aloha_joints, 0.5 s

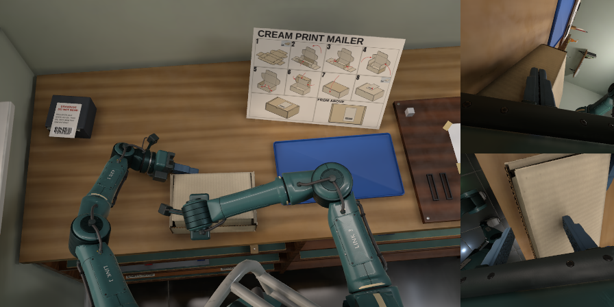R joints 89 -4 -100 94 -104 83 13, 382 105 111, 22 -1 -97, 97 -6 22, 78. L joints 73 27 -112 42 -4 78 -28, 535 121 55, -19 -92 -35, -6 -35 94, 0. Torso joints 395. Base. Camera 63 62 1298, 39 -4 -92, -10 -100 0
[1.272, 0.478, -1.954, 0.729, -0.076, 1.360, -0.494, 0.00, 1.561, -0.069, -1.738, 1.644, -1.816, 1.454, 0.235, 0.71, 0.395, 0.000, 0.000, 0.000]

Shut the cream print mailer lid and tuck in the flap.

[1.313, 0.855, -1.886, 1.093, -0.019, 0.969, -0.415, 0.22, 1.498, -0.052, -1.697, 1.538, -1.680, 1.444, 0.093, 0.70, 0.395, 0.000, 0.000, 0.000]
